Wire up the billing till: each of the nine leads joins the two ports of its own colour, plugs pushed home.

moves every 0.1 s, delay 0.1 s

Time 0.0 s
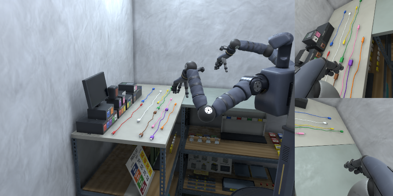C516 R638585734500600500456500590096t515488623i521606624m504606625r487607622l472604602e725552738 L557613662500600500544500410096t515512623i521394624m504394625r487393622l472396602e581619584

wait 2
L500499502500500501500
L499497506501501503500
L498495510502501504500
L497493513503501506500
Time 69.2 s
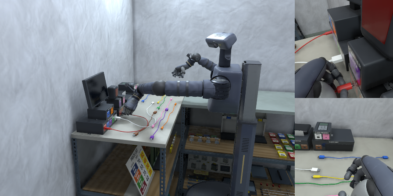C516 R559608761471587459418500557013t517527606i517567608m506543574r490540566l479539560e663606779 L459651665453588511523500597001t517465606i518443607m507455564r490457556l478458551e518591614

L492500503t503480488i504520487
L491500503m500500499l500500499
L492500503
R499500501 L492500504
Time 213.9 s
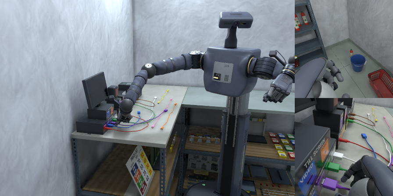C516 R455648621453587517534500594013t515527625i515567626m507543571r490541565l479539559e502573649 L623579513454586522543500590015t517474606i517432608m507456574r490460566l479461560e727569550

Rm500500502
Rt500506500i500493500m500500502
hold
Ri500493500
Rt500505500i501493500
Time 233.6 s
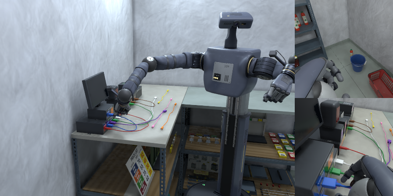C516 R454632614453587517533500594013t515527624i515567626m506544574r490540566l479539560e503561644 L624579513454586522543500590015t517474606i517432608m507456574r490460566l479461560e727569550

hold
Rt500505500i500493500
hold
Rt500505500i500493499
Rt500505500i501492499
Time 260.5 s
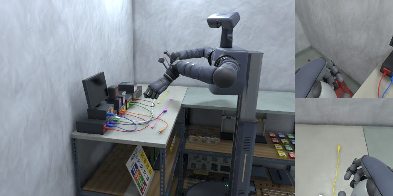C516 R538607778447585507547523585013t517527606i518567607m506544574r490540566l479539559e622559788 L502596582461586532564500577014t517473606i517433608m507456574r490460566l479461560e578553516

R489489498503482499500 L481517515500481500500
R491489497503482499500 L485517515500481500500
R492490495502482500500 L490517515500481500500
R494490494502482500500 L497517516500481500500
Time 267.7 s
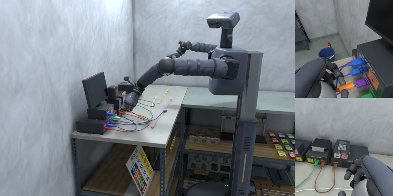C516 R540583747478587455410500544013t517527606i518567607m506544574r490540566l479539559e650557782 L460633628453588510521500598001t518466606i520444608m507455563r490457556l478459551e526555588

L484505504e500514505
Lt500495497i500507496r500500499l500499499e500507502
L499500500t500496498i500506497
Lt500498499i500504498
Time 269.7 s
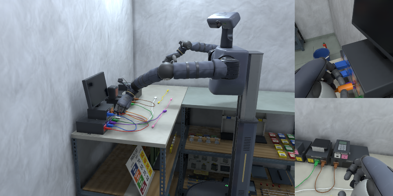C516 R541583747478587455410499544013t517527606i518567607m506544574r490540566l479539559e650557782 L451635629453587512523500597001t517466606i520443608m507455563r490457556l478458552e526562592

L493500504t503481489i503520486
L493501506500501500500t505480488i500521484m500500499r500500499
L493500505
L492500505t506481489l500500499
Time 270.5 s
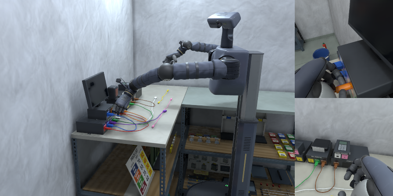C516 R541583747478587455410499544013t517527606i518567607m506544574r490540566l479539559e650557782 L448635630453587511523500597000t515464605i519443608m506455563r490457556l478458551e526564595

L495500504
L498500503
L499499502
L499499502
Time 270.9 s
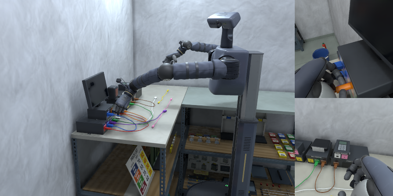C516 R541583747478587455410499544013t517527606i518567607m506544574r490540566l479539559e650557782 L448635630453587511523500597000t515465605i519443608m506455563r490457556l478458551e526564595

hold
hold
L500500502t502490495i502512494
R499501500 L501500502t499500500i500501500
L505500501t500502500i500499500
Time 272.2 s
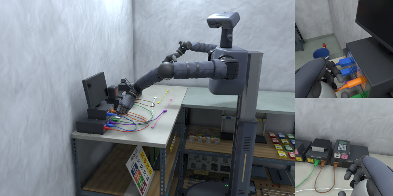C516 R540584747478587455410500544013t517527606i518567607m506544574r490540566l479539559e650557782 L455635630451586512524500597010t517470606i517435608m506456570r490460561l478460555e526561590

R498511501500499500500 L504491498m500500502r500500502
R495522503500498500500 L510482496501502500500m500500502r500500502
R493526504500497500500 L521478491500506500500i500499500r500500502
R493527503500497500500 L531476484500511500500m500500501r500500502
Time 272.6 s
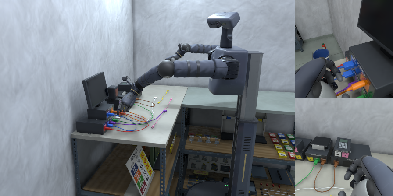C516 R539590748479586454409500542013t517527606i518567607m506544574r490540566l479539559e649556782 L458630629451586513526500597015t517474606i517431608m506457574r490460564l479460559e526558586

R494526503500498500500 L537476479500514500500r500500502
R494526502500498500500 L539477475500515499500
R493526503501498500500 L537477472500516499500
R493526504501498500500 L534477469500516500500
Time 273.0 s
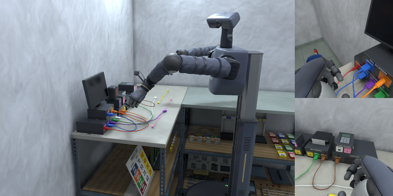C516 R536602749481586453407500538013t517527606i518567607m506544574r490540566l479539559e646555783 L474619619455586523546500589015t517474606i517431608m506457574r490460566l479460559e531547566

R493526504500498500500 L532477466500516500500
R494526503500498500500 L531477465500516499500
R494526503500498500500 L531477465500516499500
R493526504500498500500 L530477465500516500500e558510445
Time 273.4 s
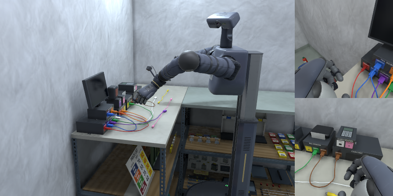C516 R533614751483587453406500535013t517527606i518567607m506544574r490540566l479539559e641556785 L489609605462586533566500575015t517474606i517431608m506457574r490460566l479460559e547541540

R493526504500498500500e487506503 L530477465500516500500e566520448
R494526504501498500500 L530477464500515499500
R493526504501498501500 L530477465500515499500
R493527504500498500500 L530477466500516500500
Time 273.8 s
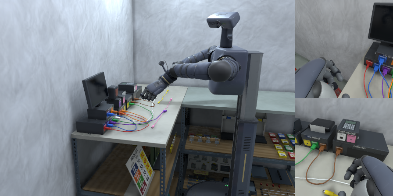C516 R529627753484587453405500531013t517527606i518567607m506544574r490540566l479539559e633558787 L505597588473587542584500555015t517474606i517431608m506457574r490460566l479460559e584552514

R493527504500498500500 L529478465500516500500
R493526504500498500500 L529478465500516500500
R493526504500498500500 L529477465500516500500
R494525504500498500500 L528479468499515500500e537535506
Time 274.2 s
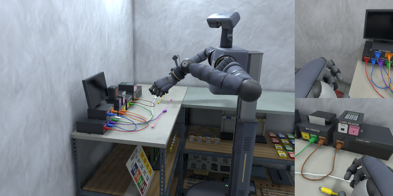C516 R526639754486586452404500528013t517527606i518567607m506544574r490540566l479539559e625561787 L518587573483586548594500533015t517474606i517431608m506457574r490460566l479460559e612571511

R496515503 L517488480499510500500
L505496494
L500500499
R500500501 L499501500500500499500
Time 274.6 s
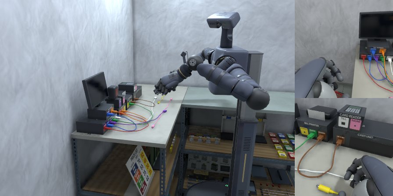C516 R525643755487586452404500526013t517527606i518567607m506544574r490540566l479539559e622562788 L523583568487586549597501524015t517474606i517431608m506457574r490460566l479460559e617577513

hold
R500501499 L500500500
R498509491
R496517482501501500500
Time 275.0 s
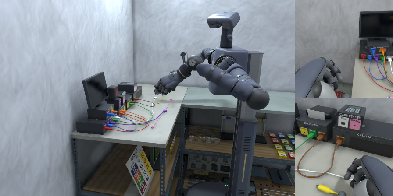C516 R525644754486587452404500527013t517527606i518567607m506544574r490540566l479539559e622562788 L523584567488586549597500524015t517474606i517431608m506457574r490460566l479460559e616576513

R495522478
R495523479
R496521485
R498517493
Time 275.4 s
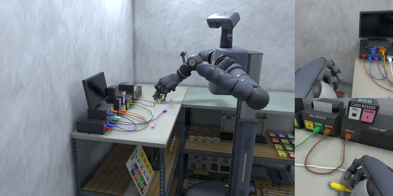C516 R523653745487587452404500527013t517527606i518567607m506544574r490540566l479539559e615567787 L523584567488586549597500525015t517474606i517431608m506457574r490460566l479460559e616576513

R500510498
R500503500
R500501500
L500500500
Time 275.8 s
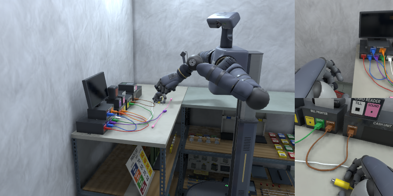C516 R523657744486587452404500527013t518527606i518567607m506544574r490540566l479539559e613570787 L523584568488586549597500525015t517474606i517431608m506457574r490460566l479460559e616576513

Rt500501501i500499501
Rt500504501i500496501
Ri500495500
Rt500504500i501495500
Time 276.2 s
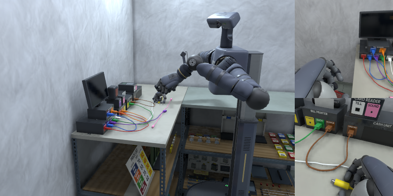C516 R523657744486587452404500527011t518529606i518565608m506544574r490540566l479539559e613570787 L523584568488586549597500525015t517474606i517431608m506457574r490460566l479460559e616576513

Ri500495500
Rt499502500i500495500
Rt499502500i500495500
Rt500503500i501495500
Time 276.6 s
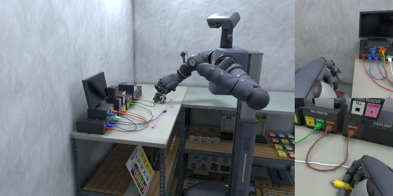C516 R522657744486587452404500528004t518532606i518559608m506544574r490540566l479539559e613570787 L523584567488586549597500525015t517474606i517431608m506457574r490460566l479460559e616576513

Rt500504500i500499500
Rt500502499i501497499
Rt500505497i501494497m500500497r500500498l500500498
Rt500507496i501491495r500500497
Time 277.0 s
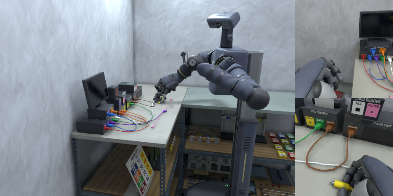C516 R523657744486587452404500528002t518533606i519558608m506544574r490540566l479539559e613570787 L523584567488586549597500525015t517474606i517431608m506457574r490460566l479460559e616576513

Rt500508497m500500497l501500497
R500496500500501500500m500500497r500500497
R500489500m500500497r500500497l501500498
R499476495499506499500t501506497i501494497m500500497l500500498
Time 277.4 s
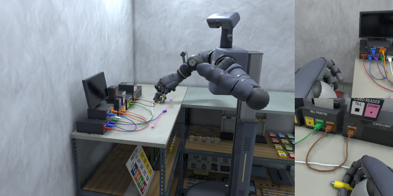C516 R523656744486587452404500528001t517534606i519556607m506544570r490540562l479540556e613570787 L523584568488586549597500525015t517474606i517431608m506457574r490460566l479460559e616576513

R499463488499513497500t501503498i501496499m500500497r500500497l500500498
R499462481499517496500m500500497l500500498
R497467476499518496500t500504498i501495498m500500497r500501498l500501498
R495477469499518497500t500505498i501494497m500500497r500501498l500501498
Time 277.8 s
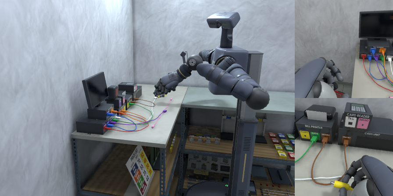C516 R522639736479587455414505550001t518534606i519557608m506544566r491540559l479540553e615567787 L523584567488586549597500525015t517474606i517431608m506457574r490460566l479460559e616576513

R494487463498518497500t500506497i501493496m500501498
R493494459498517497500m500501498r499501498l500501499
R493497458498517497500t501507496i501492495l500501499
R493498457498517497500t501507497
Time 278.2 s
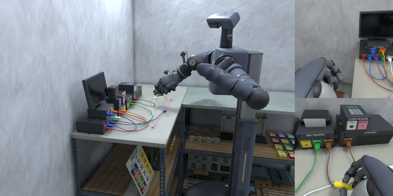C516 R518635719471586459430510571002t517534606i519556608m506545563r490541557l478541552e599576783 L523584568488586549597500525015t517474606i517431608m506457574r490460566l479460559e616576513

R494499457498517497500t501505498i501494497r500501499
R494499457497517498500t501503498i501496498
R493499458497517498500m500500501r500501500
R490500460497518497500t500503499r500501501l500500501e451520457
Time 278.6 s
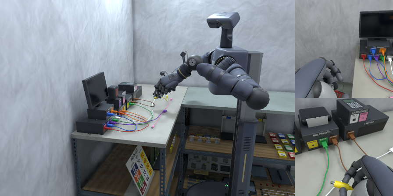C516 R516635702465586463449515584002t518534606i519556608m506545563r490542556l478542551e582586774 L523584568488586549597500525015t517474606i517431608m506457574r490460566l479460559e616576513

R487502462497518498500m500500502e453509456
R481505469497518498500r500500501e459500459
R475508478497518499500e466494464
R470512486497517499500e472490470
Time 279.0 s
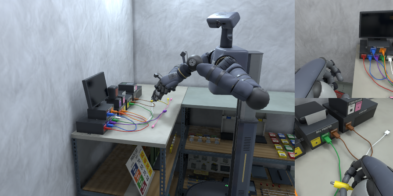C516 R508636687458585470474521594002t517534607i519557608m506545565r490542557l478542552e562591755 L523584567488586549597500525015t517474606i517431608m506457574r490460566l479460559e616576513

R467514493497516499500t501504498e477488475
R466515497497515500500i501494497m500500499r500501499e480487477
R465515499497515500500t501505497l501500499e484491477
R465515499496515500500t501506497i501493496m500500498e487499474
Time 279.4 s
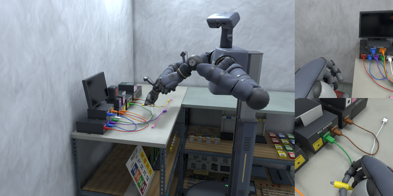C516 R491643684451584478501526597002t518534607i519556608m506545564r490543557l478542552e549586739 L523584568488586549597500525015t517474606i517431608m506457574r490460566l479460559e616576513

R465515498496515501500t500507497i501493496l500500499e490506472
R467514499497513501500t501507496i502492495r500500499
R468511501498510500500
R471507503499506500500i501492496
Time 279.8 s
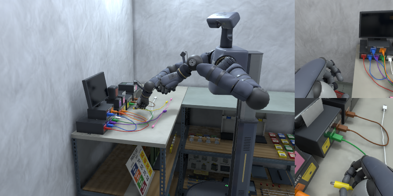C516 R477649684447583484519530593002t517534606i520556608m506545563r490543556l478542551e546588730 L523584567488586549597500525015t517474606i517431608m506457574r490460566l479460559e616576513

R476504505
R485501504500501501500
Rt501507497
Rt500504498i501495497
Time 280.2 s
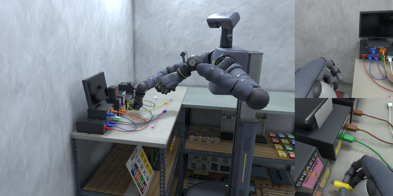C516 R468651685446583486523531592001t518534606i519556608m506545563r490543556l478542551e544587722 L523584567488586549597500525015t517474606i517431608m506457574r490460566l479460559e616576513

Rt500502499i501496498
Rm500500501r500500501l501500501
R499501502500500499500m500500502
R498502505499500497500
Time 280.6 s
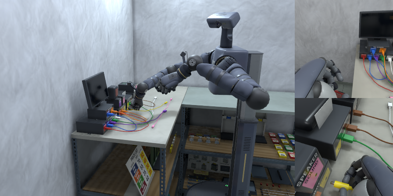C516 R469651685446583486523531592002t517534607i519556608m506545563r490543557l478542551e544587723 L523584567488586549597500525015t517474606i517431608m506457574r490460566l479460559e616576513

R497501505
R495500503
R494499501
R494499501
